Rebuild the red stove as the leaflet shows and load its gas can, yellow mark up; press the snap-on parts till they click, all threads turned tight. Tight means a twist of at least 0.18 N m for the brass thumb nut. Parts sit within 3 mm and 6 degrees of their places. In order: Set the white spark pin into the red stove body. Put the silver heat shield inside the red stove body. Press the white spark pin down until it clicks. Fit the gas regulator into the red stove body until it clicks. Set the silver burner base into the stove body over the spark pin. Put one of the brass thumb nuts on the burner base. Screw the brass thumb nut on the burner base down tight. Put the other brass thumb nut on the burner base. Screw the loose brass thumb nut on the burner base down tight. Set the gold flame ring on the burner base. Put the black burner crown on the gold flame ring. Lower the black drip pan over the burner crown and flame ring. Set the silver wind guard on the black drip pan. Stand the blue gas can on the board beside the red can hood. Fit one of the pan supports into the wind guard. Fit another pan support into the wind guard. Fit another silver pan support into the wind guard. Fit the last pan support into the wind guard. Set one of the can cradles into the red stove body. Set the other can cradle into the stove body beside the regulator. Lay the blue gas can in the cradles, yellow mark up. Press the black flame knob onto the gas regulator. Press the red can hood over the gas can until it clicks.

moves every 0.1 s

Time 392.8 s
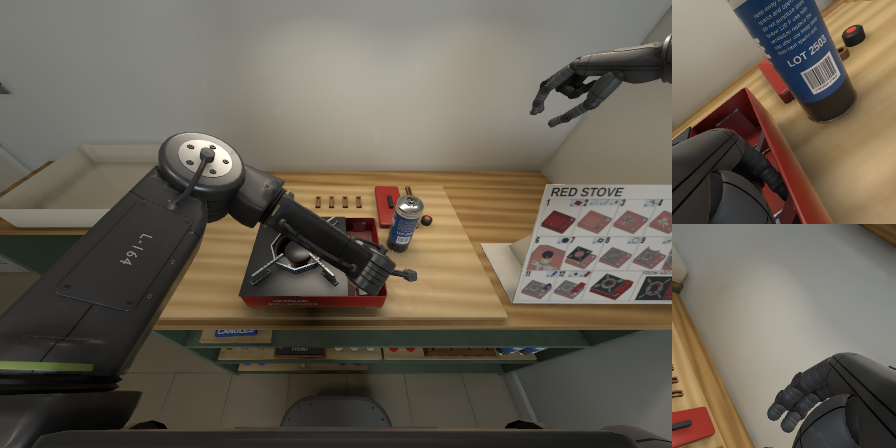C548 R589541346484595526450470581020t513523604i520556606m505556605r492534556l482533550e625543255 L523632325511599502499502400013t514479604i513443606m506463554r492465548l482466544e454548310 E500548

Li499499500m499501506r500501504l501501505
Lt499501500m499500505
Lm500500502r500500502
Lm500500502r500500502
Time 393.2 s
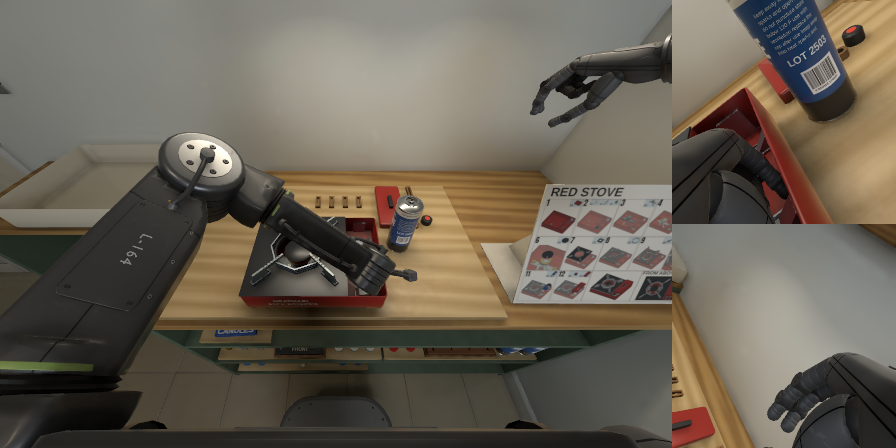C548 R589541346484595526450470581020t513523604i520556606m505556605r492534556l482533550e625543255 L523632325511599502499502400014t513479604i512441606m505464560r492466553l482467549e454548310 E500548

Lm500500502l500500501
Lr500500502
hold
Ll500500501
Rt500499500i500502500
Rt500492501i500510501m500506501r500499504
Rt500480501i499522501m500517502r499500519l501498511
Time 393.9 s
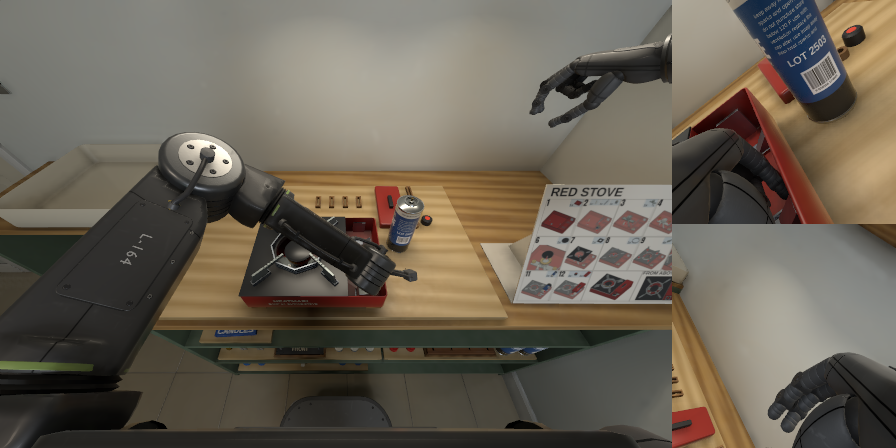C548 R589541346484595526450470581023t513522605i520558606m505556605r492534556l482533550e625543255 L523632325511599502499502400014t513479604i512441606m505464562r492466555l482467550e454548310 E500548

Rt500471500i498526500m499527501r497523542l499508531
Rt500473498i497524498m498525500r496551542l495535540
Ri498514497m498519498r499552527l493556525
Rm499510498r500533508l493548507
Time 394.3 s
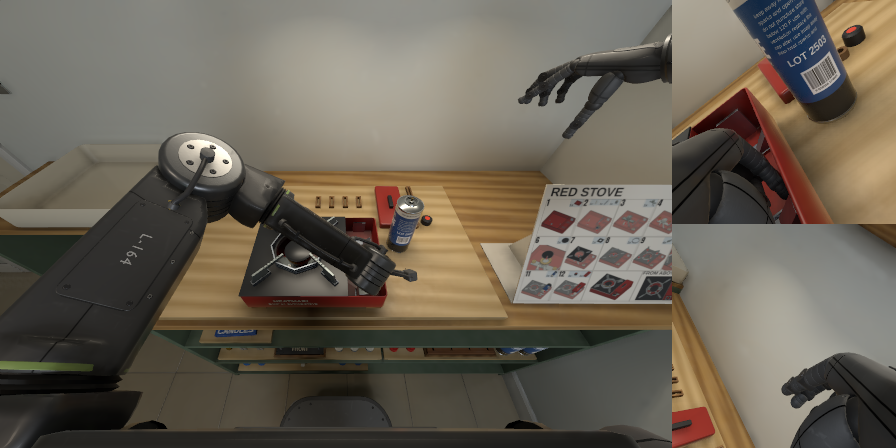C548 R589541346484595526450470581081t513492604i518586605m503585607r489573604l478561592e625543255 L523632325511599502499502400014t513479604i512441606m505464562r492466555l482467550e454548310 E500548

Rr501514499l499524496
Rr500508499l500509496
R497506498499502504500 L499495499
R494518496498506511500 L499485499e499488499
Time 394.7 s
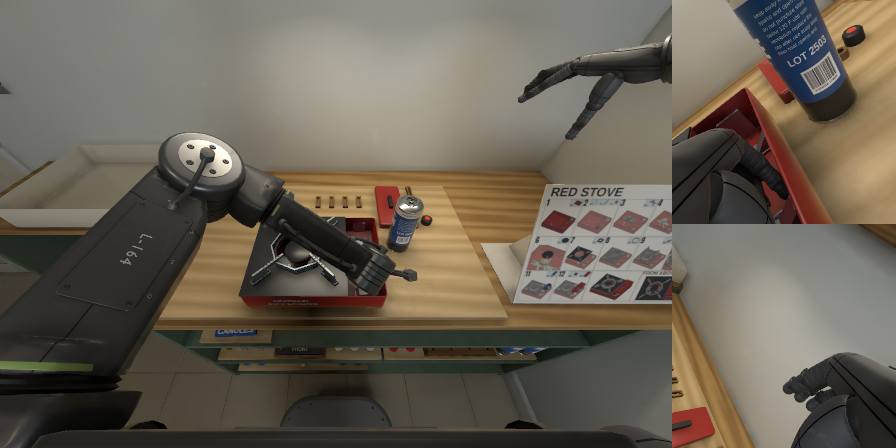C548 R589542346483595526450469581081t512490603i518587605m503589605r489589603l476587586e625544254 L523631325511599502499502400014t513479604i512441606m505464562r492466555l482467550e454548310 E500548

R490533494497510520500 L499476499e499481498
R488546491496514527500 L499471499
R486554489496516532500 L497470499
R484558489496517535500 L492469500500501500500
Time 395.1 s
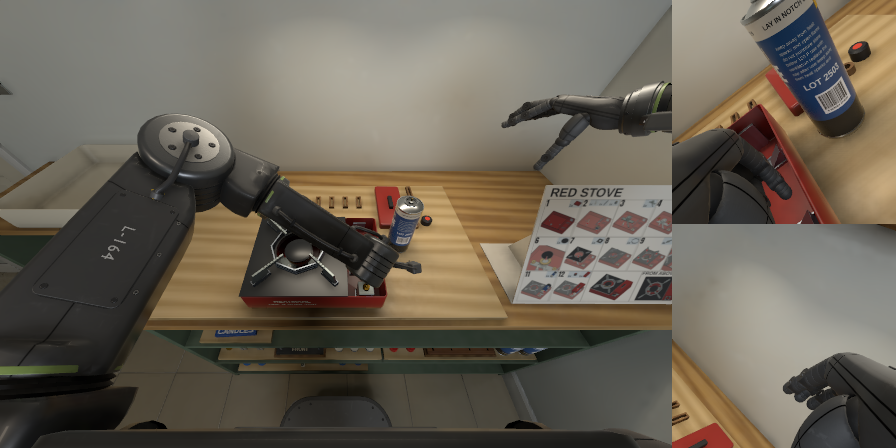C548 R585556344461588526472462588081t512489603i518587605m503589605r489590602l477587586e627550245 L523623325511599502499502400014t513479604i512441606m505464562r492466555l482467550e452542310 E500548

R483559489495518536500 L481468503501503500500
R483560489495518535500 L466467506502505500500e462473493
R484554490495516532500 L459469506503505501500
R487542491497512525500 L463474505503505501500
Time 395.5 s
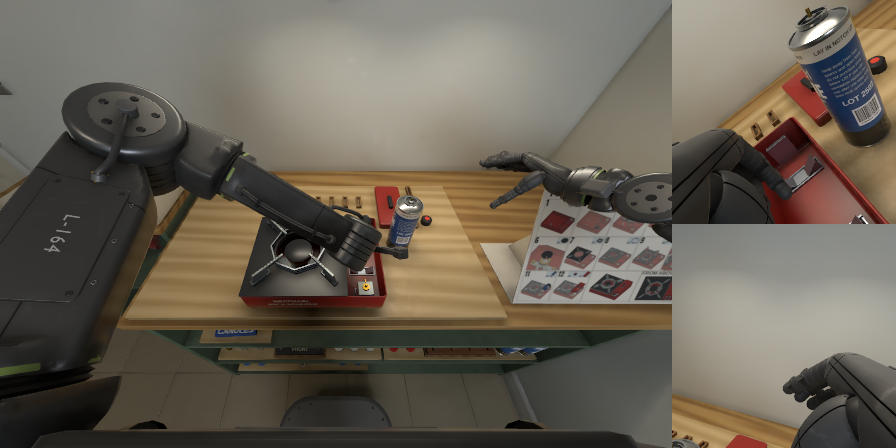C548 R579576342434568533507463593081t512489603i518587605m503590605r489590602l477587586e628555235 L514612327511599504494504400014t513479604i512442606m505464562r492466555l482467550e441533308 E500548

R490531493498509519500 L470480504502504501500
R492526494498508515500 L475483504502503500500
R493525495498508514500 L476484504502503500500
R493526495497508514500e499518499 L475484503502503500500e473488489
